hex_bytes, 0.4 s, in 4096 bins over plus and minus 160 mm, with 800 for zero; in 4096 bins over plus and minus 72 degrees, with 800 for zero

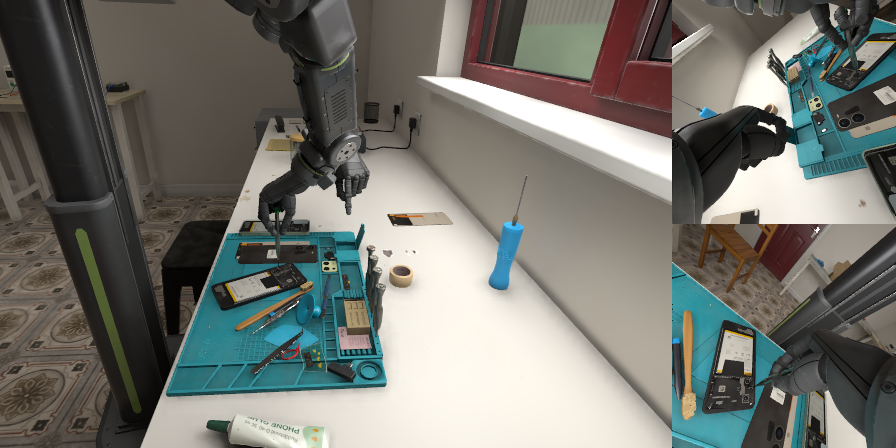R -102 332 628, -3 100 3, -100 -3 3, 2, tips 12 32 105, 20 45 105, 5 47 106, -8 34 52, -18 34 47. L 26 338 781, -6 100 -1, -38 -1 92, 0, tips 28 -65 79, 24 -89 104, 5 -33 54, -8 -32 49, -18 -31 46. Base. Camera 1180, 1 45 89, 100 -2 0

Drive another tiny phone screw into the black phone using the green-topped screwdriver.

8188187FF8167EBAEDFFF800800800800800800800800800800800800800800800800800800800800800FFF800800800800800800800800800800800800800800800800800800
